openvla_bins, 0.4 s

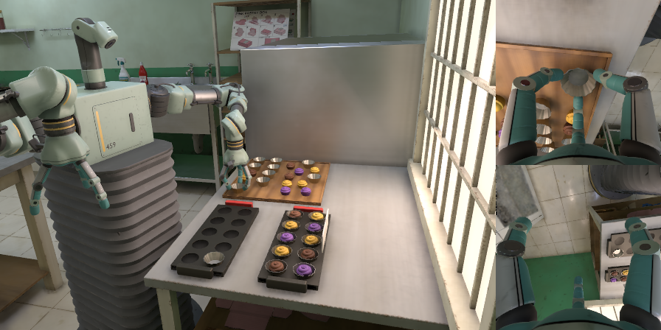R -380 72 837, 5 93 36, 81 -25 53, 142, tips 0 -82 147, 71 41 147, -71 41 147. L -39 76 1455, 5 93 35, -94 16 -29, 52, tips 0 34 146, 30 -17 146, -29 -17 147. Base. Camera 623, -5 -93 -35

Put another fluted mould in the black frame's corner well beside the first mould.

128 128 128 128 128 128 255 128 128 128 128 128 128 128 128 128 127 108 93 128 129 129 67 128 128 128 128 128 128 128 128 128 128 128 128
